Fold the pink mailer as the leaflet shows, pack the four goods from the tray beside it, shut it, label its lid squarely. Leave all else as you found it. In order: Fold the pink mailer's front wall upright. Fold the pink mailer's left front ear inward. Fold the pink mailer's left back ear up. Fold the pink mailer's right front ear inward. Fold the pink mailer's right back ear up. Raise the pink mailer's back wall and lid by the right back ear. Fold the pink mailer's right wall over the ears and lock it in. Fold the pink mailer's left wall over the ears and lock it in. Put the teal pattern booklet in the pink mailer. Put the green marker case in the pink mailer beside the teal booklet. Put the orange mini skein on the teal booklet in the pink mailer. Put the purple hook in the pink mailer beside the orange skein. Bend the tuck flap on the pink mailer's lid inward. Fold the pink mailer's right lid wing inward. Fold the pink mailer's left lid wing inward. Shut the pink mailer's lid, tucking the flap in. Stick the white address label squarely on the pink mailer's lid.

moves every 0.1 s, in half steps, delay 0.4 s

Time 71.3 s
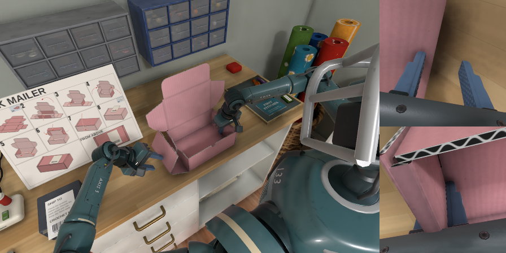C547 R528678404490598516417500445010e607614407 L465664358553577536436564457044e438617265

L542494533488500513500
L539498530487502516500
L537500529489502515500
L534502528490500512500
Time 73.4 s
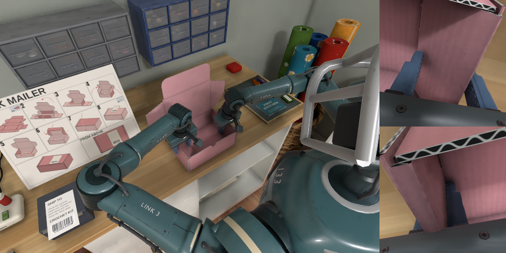C547 R528678404490598516417500445010e607614407 L484667374490598515417500445045e448601305

L485506495499500498490
L489506498499500498490
L491506499498500501489
hold
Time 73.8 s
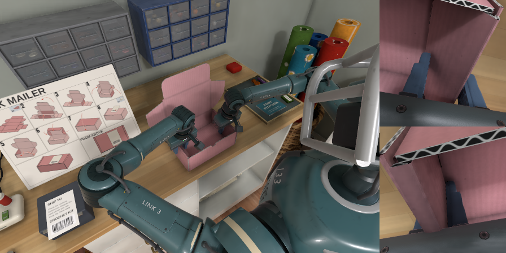C547 R528678404490598516417500445010e607614407 L482668373489598516417500444026e447601303

hold
hold
hold
hold
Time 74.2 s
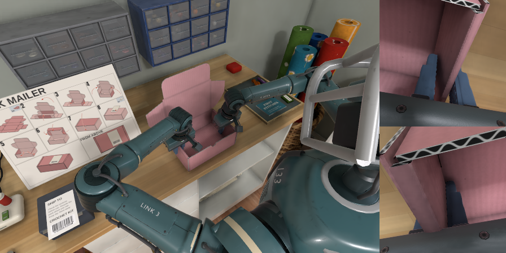C547 R528678404490598516417500445010e607614407 L480668372489598516417500444013e447602302

hold
hold
hold
hold
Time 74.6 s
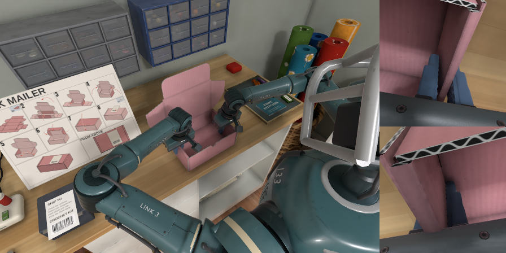C547 R528678404490598516417500445010e607614407 L480668372489598516417500444012e446602302

hold
hold
hold
hold
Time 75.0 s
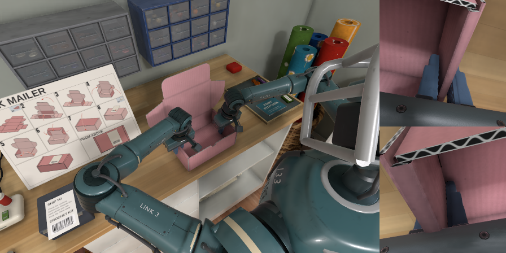C547 R528678404490598516417500445010e607614407 L480668372489598516417500444011e446602301

hold
hold
hold
L497524503
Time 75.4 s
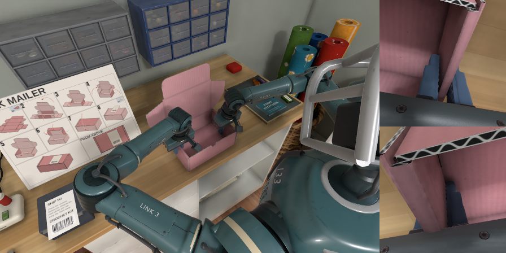C547 R528678404490598516417500445010e607614407 L480668372489598516417500444011e446602301

L496544506497500499500
L496560506
L497562503
L499554503
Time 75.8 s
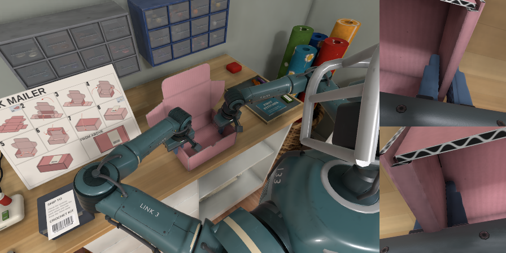C547 R528678404490598516417500445010e607614407 L480668372489598516417500444011e446602301

L501552502
L501544502
hold
hold
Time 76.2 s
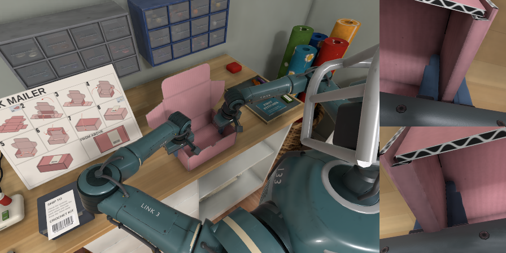C547 R528678404490598516417500445010e607614407 L480675373489598516417500445011e446605303

hold
R499504503500500500520 L500504500498500501520
R500470500 L500464500
R500420500 L500410500
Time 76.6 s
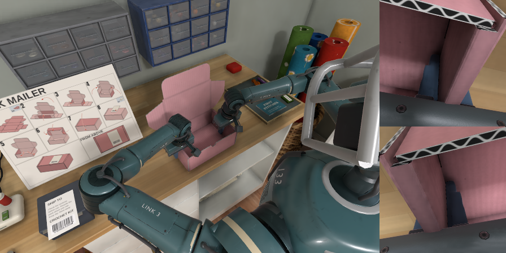C547 R528678404490598516417500445010e607614407 L480676373490598515417500444011e447606303

R504382492503502503540 L502374495503498501500e502438482
R509384495501508502540 L495384487502498499500e502440476
R514412503498518501540 L483418477497496497469e494464468
R524448512494536500533 L459456449492492495500e482488445
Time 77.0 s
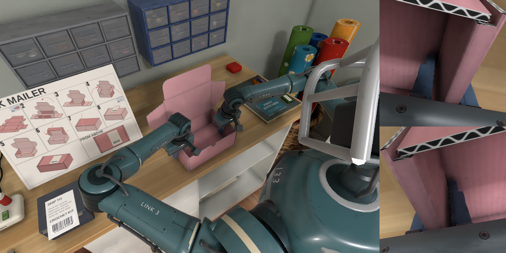C547 R528675404491598515417501445025e608611407 L480672373490599514417499445029e446602302

R534474517492554501500 L437476419488486492500e472502419
R539490519490566502500 L422488395485482489500e470510396
R540496521492568501500 L419488392484482487500e477514393
R540498521492566501500 L431492408485486489500
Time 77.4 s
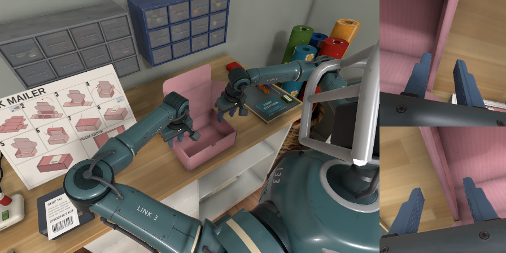C547 R530653404491598516412500453061e610602407 L478650369491599513418500443022e445594294

R540498521490568502500e531492497 L448494430488488492500
R538496522490566502500e531494497 L471498464
R540496521492566501500 L489500487
R541494525492566501500
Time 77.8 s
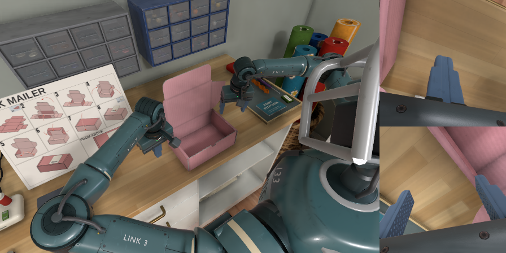C547 R538650408497599513400497498080e616601407 L462647348498600503425500433000e440596273

R545490528490568502530
R555482537489566500500
R565474548490562495500
R575462564488544492500
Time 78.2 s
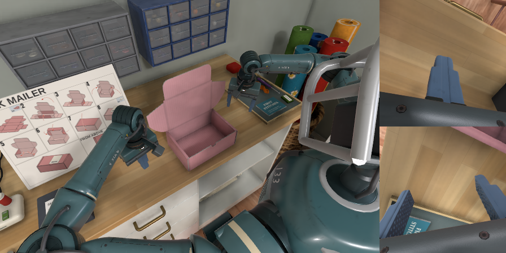C547 R547649413500600507411497545080e623601406 L456646341500600499428500431000e440597269

R579454573490526491500
R566458563493510492500
R547468546495502491500e504476494
R524484523e499478496
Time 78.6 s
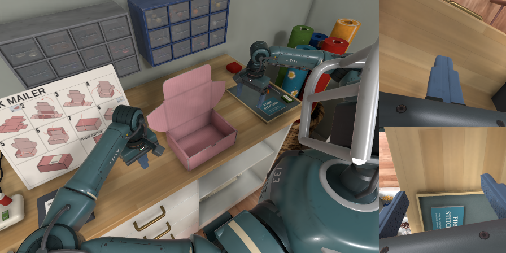C547 R559644422503600499441503580103e631600404 L456646341500600499428500431000e440597269

hold
R501500502
R500500500500500500500
hold
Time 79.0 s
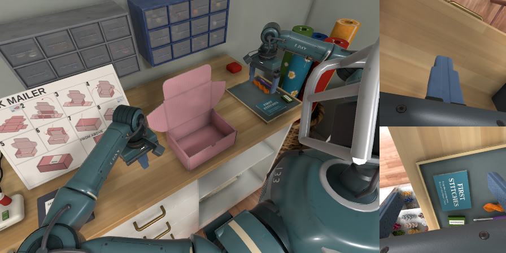C547 R572636434508599493447510584110e633596403 L456646341500600499428500431000e440597269

hold
L501500497
R501498497 L500498496
hold
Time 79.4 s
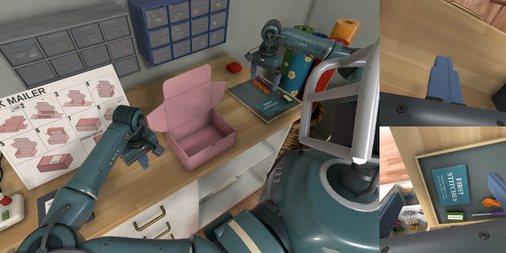C547 R572636434509599493447511584110e633596403 L456646341500600499428500431000e440597269

hold
hold
R514522508503500501497 L500500500
R532544516503500503500
R553568527505502507500
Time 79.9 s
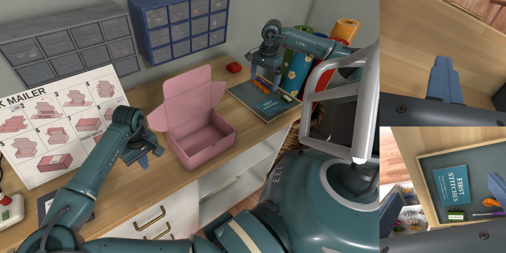C547 R572636433509599493447511584110e633596403 L457646340500600499428500431000e440597268

R565582536505502509500
R570590538507502508500
R565586536507502508500
R554570529505502507500
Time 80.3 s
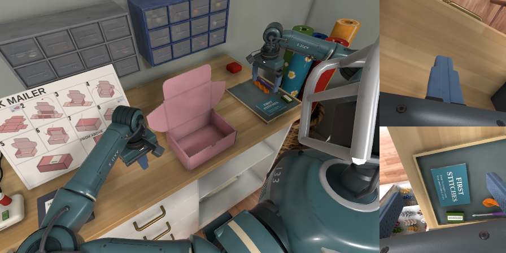C547 R576642436507600495447508584107e639600402 L456646340500600499428500431000e440597268

R537550520504500505500
R519526512
R506508504
hold
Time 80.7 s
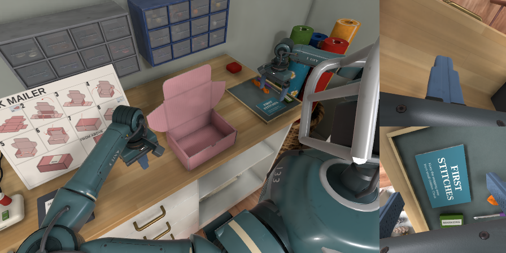C547 R590660443501600499448502585107e650608397 L457646340500600499428500431000e440597268

R500500500
R500506500500500500497
R499532498
R499558496499502498500
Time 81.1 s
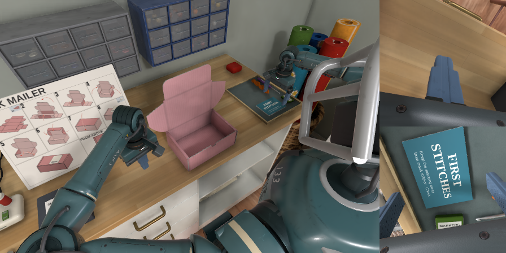C547 R594664445500600500447500585107e652609396 L456646340500600499428500431000e440597268

R499564498
R498552501500500500500
R500530500
hold
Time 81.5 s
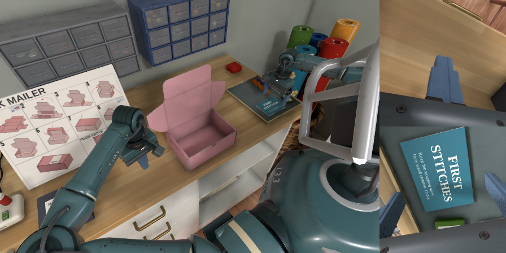C547 R594671445500600500448500585104e652611397 L457646340500600499428500431000e440597268

R500500500
R500500500500500500497
hold
R500500500500500500481
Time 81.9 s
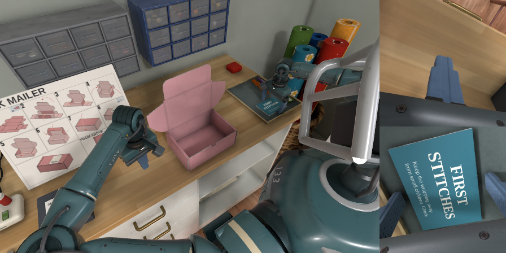C547 R594678444500600500448500585104e652613397 L457646340500600499428500431000e440597268

hold
R499500498
hold
hold
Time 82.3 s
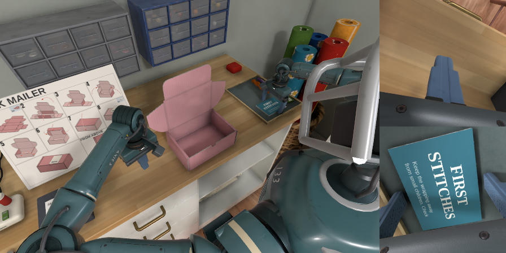C547 R594678445500600500448500585092e652613397 L457646340500600499428500431000e440597268

hold
hold
hold
hold
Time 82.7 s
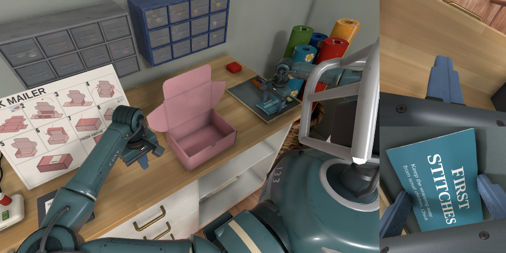C547 R594678444500600500448500585085e652613397 L457646340500600499428500431000e440597268

hold
hold
hold
R503498501
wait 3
R498474501e499486498
R497446499
R493422494
R484414487
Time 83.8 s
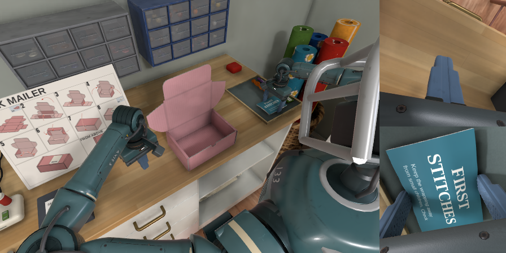C547 R594678444500600500448500585085e652613397 L457646340500600499428500431000e440597268

R460426472500498500500
R433448452
R410462436e458480520
R397466425498498501500e448474522
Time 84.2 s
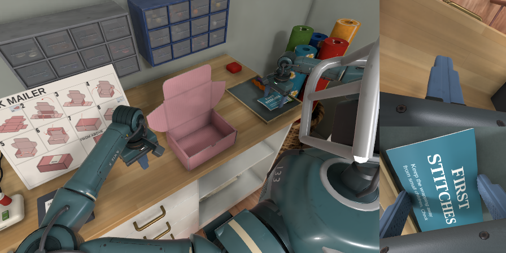C547 R593666444500600500448500585085e652608396 L457646340500600499428500431000e440597268

R391468421498496501500
R390470422500496500500
R388476423
R388482424
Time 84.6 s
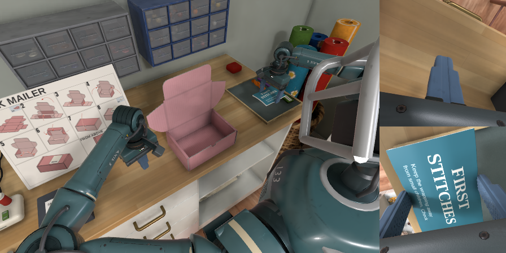C547 R578655433500600500447500585085e644604400 L457646340500600499428500431000e440597268

R386490423498498501500
R384494424e391480507
R385498426
R385498426
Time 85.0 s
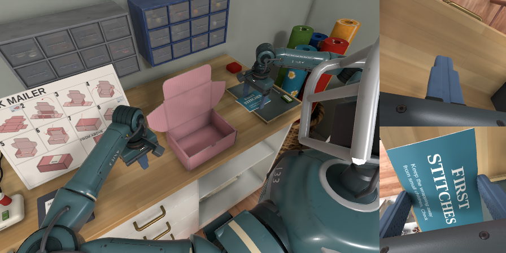C547 R555649417500600500445500584085e626600405 L457646340500600499428500431000e440597268

R385500426
R385500428
R390502430
R399506435
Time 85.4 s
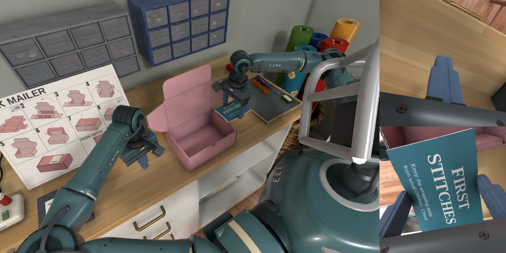C547 R531648401500600500445500583085e602597405 L457646340500600499428499431000e440597268

R425524453
R452546475
R476576494
R491598504
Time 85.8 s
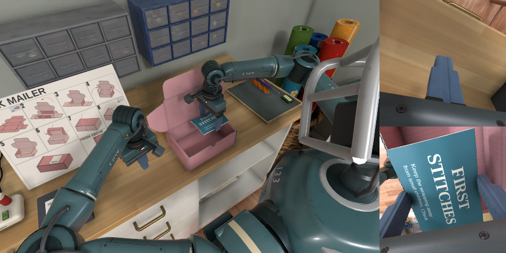C547 R507648386500600500445500583085e579596398 L456646340500600499428499431000e440597268

R496604508
R496594508
R498568505
R499542503
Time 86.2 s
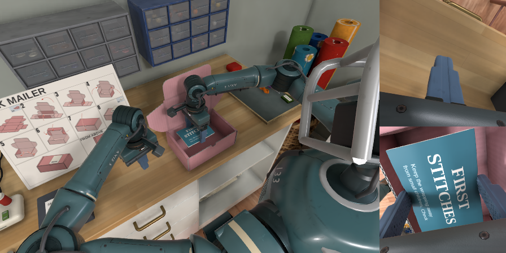C547 R498660382500600500445500583085e572604395 L457646340500600499428500431000e440597268

R500518500
R500504500
hold
hold
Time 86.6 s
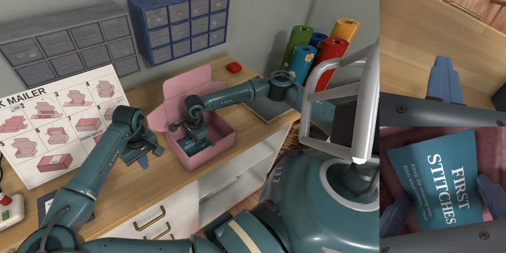C547 R497677383500600500444500583085e571612396 L456646340500600499428500431000e440597268

R500500500499500498513
hold
hold
hold
R500482500
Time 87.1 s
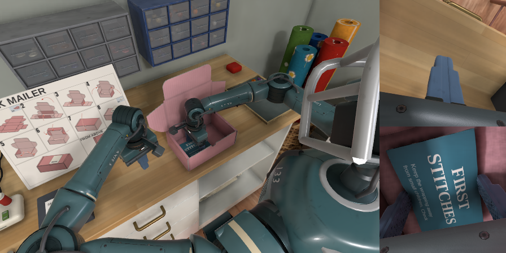C547 R497679383500600500444499583085e571612395 L456646340500600499428500431000e440597268

R500452500
R500418500e506450500
R500392500
R510394505
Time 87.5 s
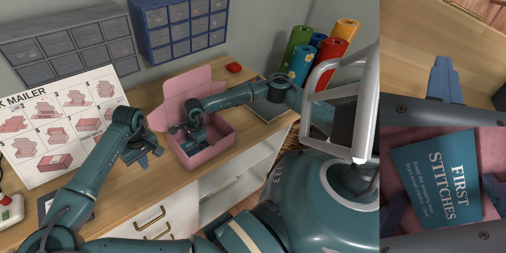C547 R497678383500600500444500583098e571612395 L457646340500600499428500431000e440597268

R525420514
R553456533500500500476
R584476552500502500500
R606488565
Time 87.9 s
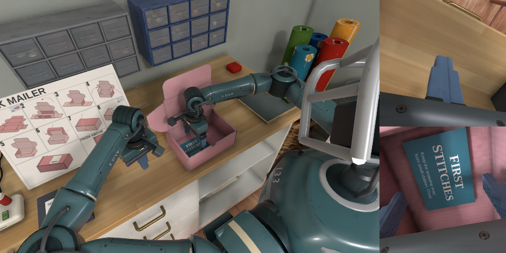C547 R497660383500600500444500583098e572600395 L456646340500600499428500431000e440597268

R617490572500504500500
R618492571
R618492571499504498500
R618492571499504498500e614502507
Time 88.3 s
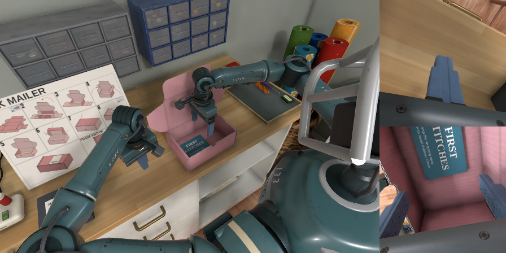C547 R510651391500600500445500584081e588597402 L456646340500600499428500431000e440597268

R617494572e616502497
R618500571500504500500
R617506572
R615516572499504498500
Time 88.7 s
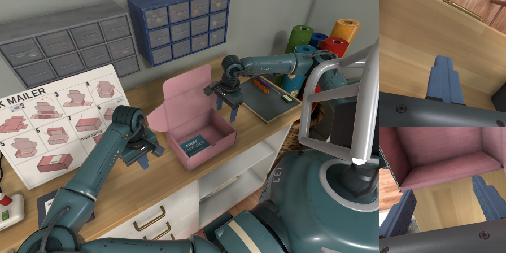C547 R535649406500600500448500585074e614598406 L457646340500600499428500431000e440597268

R615524574499506498500
R615528574499506498500
R615530572502506499500e570514470
R613530573502506499500
